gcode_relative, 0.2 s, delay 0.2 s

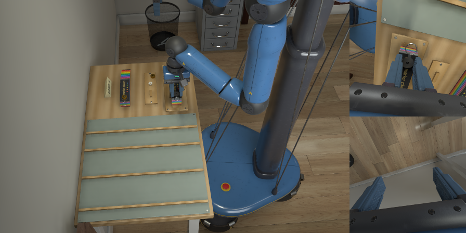R 448 -455 94, 0 0 -100, 0 100 0, 94. L 329 73 65, 0 0 -100, 98 18 0, 23. Base. Camera 260 1079 1121, 5 -64 -77, -100 -6 -1

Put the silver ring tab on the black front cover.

T2 G91 G1 X0.0 Y1.0 Z-5.9 A0.0 B0.0 C0.0 S19.8
